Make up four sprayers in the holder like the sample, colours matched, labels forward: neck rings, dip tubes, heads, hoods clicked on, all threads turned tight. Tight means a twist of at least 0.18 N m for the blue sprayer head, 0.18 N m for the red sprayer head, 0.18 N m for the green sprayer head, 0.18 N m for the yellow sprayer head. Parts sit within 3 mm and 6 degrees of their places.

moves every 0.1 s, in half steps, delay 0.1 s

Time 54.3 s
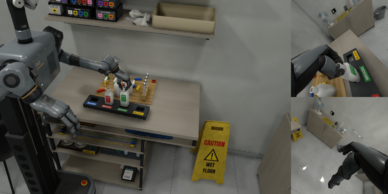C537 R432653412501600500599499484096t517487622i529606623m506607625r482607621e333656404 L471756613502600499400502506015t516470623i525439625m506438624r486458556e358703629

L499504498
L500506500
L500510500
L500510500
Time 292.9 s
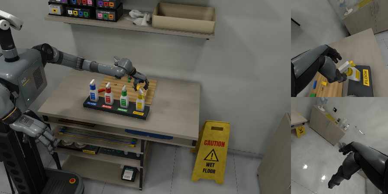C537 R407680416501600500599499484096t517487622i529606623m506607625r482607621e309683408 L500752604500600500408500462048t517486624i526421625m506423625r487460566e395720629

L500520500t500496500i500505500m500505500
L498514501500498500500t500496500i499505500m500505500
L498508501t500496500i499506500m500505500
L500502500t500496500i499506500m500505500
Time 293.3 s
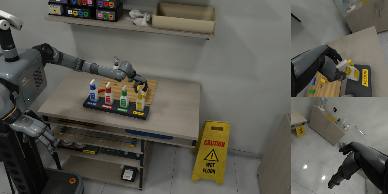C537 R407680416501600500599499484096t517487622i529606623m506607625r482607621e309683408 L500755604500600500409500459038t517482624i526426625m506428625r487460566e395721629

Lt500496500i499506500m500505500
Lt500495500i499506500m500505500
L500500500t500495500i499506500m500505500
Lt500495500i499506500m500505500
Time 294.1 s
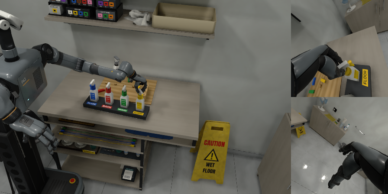C537 R407680416501600500599499484096t517487622i529606623m506607625r482607621e309683408 L500755604500600500409500459014t517471624i525441625m506440625r487460566e395721628

Lt500499500i500502499m500505500
Lt500491497i499507497m500503498
Lt502475491i499514494m500509494r500500498
Lt505462482i498520491m500515490r500500497
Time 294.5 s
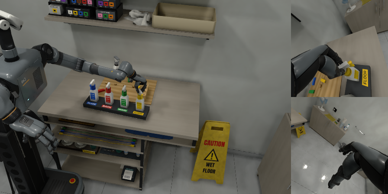C537 R407680416501600500599499484096t517487622i529606623m506607625r482607621e309683408 L500755604500600500409500459009t516469624i524444625m506443624r487460566e395721629

Lt506459480i498522490m500518490
Lr500500497
Lr500500497
Lt507461480i498523489
Lr500500497
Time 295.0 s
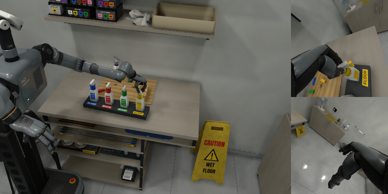C537 R407680416501600500599499484096t517487622i529606623m506607625r482607621e309683408 L500755604500600500409500459008t516468623i524444625m506443624r487459562e394721629

L500500500501502502500
L500498500501514502500
L498498501500528500500r500499498
L498498501500534500500
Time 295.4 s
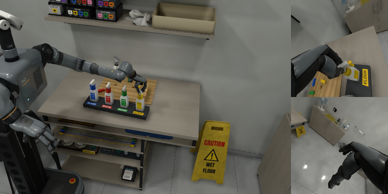C537 R407680416501600500599499484096t517487622i529606623m506607625r482607621e309683408 L500755604499600500406499466007t516467623i524444625m506443624r487459559e394720630

L497500500500534500500
L497498500500534500500r500499499
L500498500500536500500
L500498500500536500500e494478519
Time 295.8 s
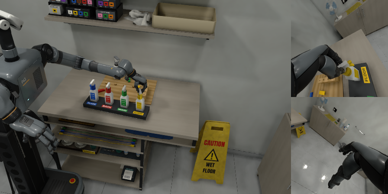C537 R407680416501600500599499484096t517487622i529606623m506607625r482607621e309683408 L500755604500600500401500488007t517467623i524443625m506444624r487458558e392719633

L498498501500536500500
L498498501500534500500
L497498500500534500500
L499498498500536500500
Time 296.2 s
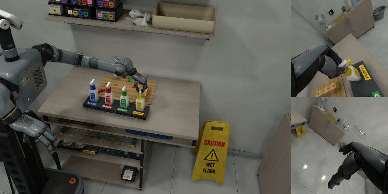C537 R407680416501600500599499484096t517487622i529606623m506607625r482607621e308683408 L500755604500600500401500514007t519467623i524442626m506445624r487458557e391715636

L499498498498536501500i498526488m500514492r500499499
L500498500498536501500
L497498500500536500500
L497498500500538500500t500462480i498527487m500512493
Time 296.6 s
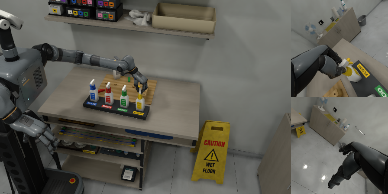C537 R407680417501600500599499484096t517487622i529606623m506607625r482607621e309683408 L500755604500600500408500538007t522467623i525441626m506447623r486457556e392712638

L497500500500538500500
L497500500500536500500
L496498498500534500500t497462480i498527488m500509494
L496500498501524502500
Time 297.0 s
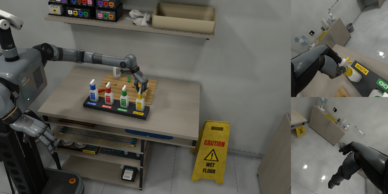C537 R407680416501600500599499484096t517487622i529606623m506607625r482607621e308683408 L500755604501600499420501561006t524467623i525440626m506449622r486457556e394709638

hold
Lt494462481m500507496
L496500498
L496500498500506500500
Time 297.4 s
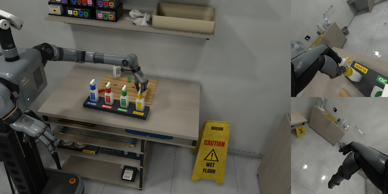C537 R407680417501600500599499484096t517487622i529606623m506607625r482607621e308683408 L500755604501600500426501567006t524467623i525440626m506449622r486457556e396709637

L496500498501518502500t493462480
L496500498501530502500
L496500498501538502500
L496500498501538502500t491462480m500506497
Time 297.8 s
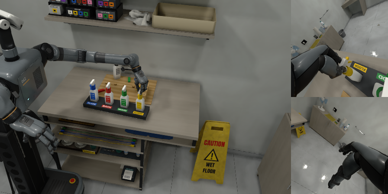C537 R407680416501600500599499484096t517487622i529606623m506607625r482607621e308683408 L500755604501600500438501578006t524467623i525439627m506450622r486457556e399708635

L496500498501526502500
hold
hold
L494500499500490503500t494469486i498522491m500503498
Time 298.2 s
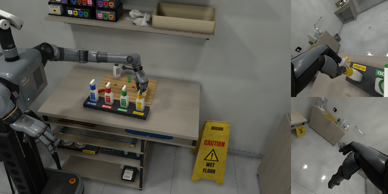C537 R407680417501600500599499484096t517487622i529606623m506607625r482607621e308683408 L500755605501600499445501583006t525467623i525439627m506450622r486457556e401707634

L496500498500474503500t496489497i499508498m500501499
L496500498501466502500t500501500i500499500m500500499
L496500498501464502500t500501500i500498500m500500499
L499500498501464502500t500502500i500497500m500499500
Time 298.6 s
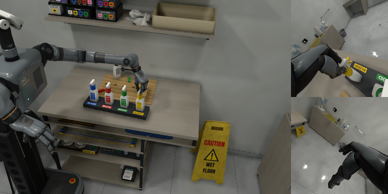C537 R407680416501600500599499484096t517487622i529606623m506607625r482607621e308683408 L500755604501600499429501570009t524469624i525439627m506448622r486457556e397708636

L500496500501466502500i500497500m500499500
L498474501500478500500t499504499i501494499m500493500r500501502
L495454506t495510499i501491498m500484501r500501505
L474452533500502500500t494514500i501488499m500479502r500501505
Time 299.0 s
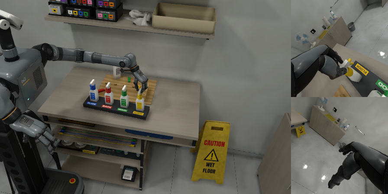C537 R407680416501600500599499484096t517487622i529606623m506607625r482607621e308683408 L499750605500600500416500555021t523474623i525433626m506441623r487458558e393708639

L453466561498506501500t495513500i501489499m500482502r500501505
L440490578497506502500t497506501r500501505
L435510581497506502500t498501500r500501504e438478540
L433526578497508502500r500501503
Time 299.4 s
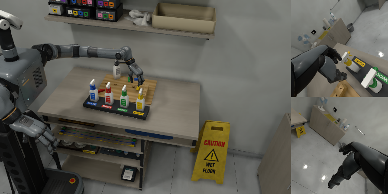C537 R407680416501600500599499484096t517487622i529606623m506607625r482607621e308683408 L489747617499600498418500557046t518485624i526422625m506423624r487459564e385704646

L431532572497508502500i500501500r500501502
L431538564498508504500i500501500
L429542563498508504500
L428548561498508504500
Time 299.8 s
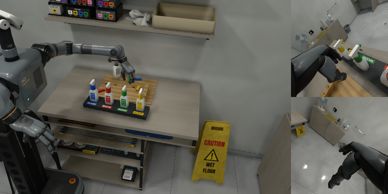C537 R407680416501600500599499484096t517487622i529606623m506607625r482607621e309683408 L475754632498600496422501562045t517484623i526422625m506423624r487460566e371702652

L427550560498508504500
L428552554498510504500
L427554552498512504500
L426554551500514503500
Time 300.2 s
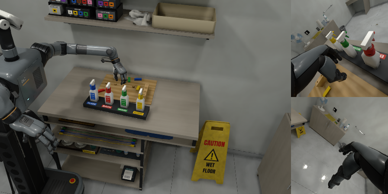C537 R407680416501600500599499484096t517487622i529606623m506607625r482607621e309683408 L457766646495600495427500568045t517484623i526422625m506423624r487460567e358705653

L426554548500514503500
L425554546500516503500
L423554548498518504500
L423556548500520503500
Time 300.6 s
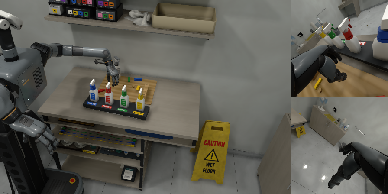C537 R407680416501600500599499484096t517487622i529606623m506607625r482607621e309683408 L443776655494600495434500575045t517484623i526422625m506423624r487460567e352707652

L427558545498520501500e488508497
L430560543500520503500
L435558539500518503500
L453552527500514503500
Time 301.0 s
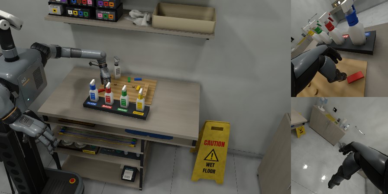C537 R407680416501600500599499484096t517487622i529606623m506607625r482607621e309683408 L427788665492599494446500584045t517484623i526422625m506423624r487460567e349709651

L472542515501508502500
L486524505501504502500
hold
hold
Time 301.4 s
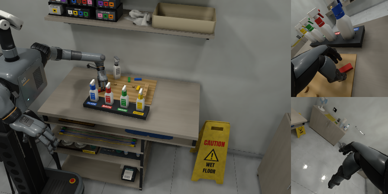C537 R407680417501600500599499484096t517487622i529606623m506607625r482607621e309683408 L421796668491599495451500587045t517484623i526422625m506423624r487460567e350713649

L498504504t500497500i500503500m500503500
L496510505t500495500i500505500m500505500
L498514504500498500500
L500518503t500496500i500505500m500505500
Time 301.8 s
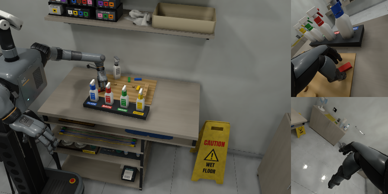C537 R407680416501600500599499484096t517487622i529606623m506607625r482607621e309683408 L421797668490599495451500587038t517481624i526426625m506426624r487460567e351713649

L500518500t499496500i500505500m500505500
L499516498i500505500m500505500
L500512500t500496500i500505500m500505500
L500506500t500496500i500505500m500505500
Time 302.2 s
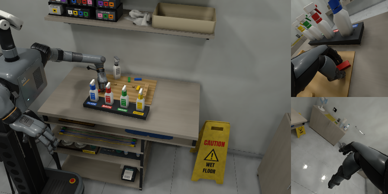C537 R407680416501600500599499484096t517487622i529606623m506607625r482607621e309683408 L421801668490599495450500587027t517476624i525432625m506433624r487460567e353715648

Lt500496500i500505500m500505500
Lt500496500i500505500m500505500
Lt500496500i500505500m500505500
Lt500501500i500505500m500505500
